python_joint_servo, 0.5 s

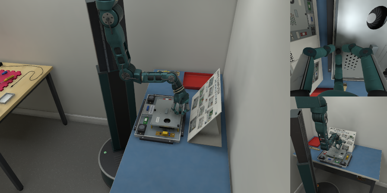R joints -62 3 91 -21 -59 -148, 286 317 71, 0 -1 -100, -82 -57 1, 20, tips 0 -19 152, 16 9 152, -16 9 152. Torso joints 825. Base. Camera 1258 -176 1043, -76 21 -62, 30 95 -5
arm.servo_j([-1.085, 0.052, 1.584, -0.359, -1.034, -2.579])
arm.gripper.move(0.020)
arm.move_thumb(0.000, -0.019, 0.152)
arm.move_index(0.016, 0.009, 0.152)
arm.move_middle(-0.016, 0.009, 0.152)
torso.move(0.825)
base.move(0.000, 0.000, 0.000)

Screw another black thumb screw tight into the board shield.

arm.servo_j([-1.058, 0.035, 1.604, -0.258, -0.979, -2.746])
arm.gripper.move(0.000)
arm.move_thumb(0.000, -0.012, 0.151)
arm.move_index(0.009, 0.005, 0.151)
arm.move_middle(-0.009, 0.005, 0.151)
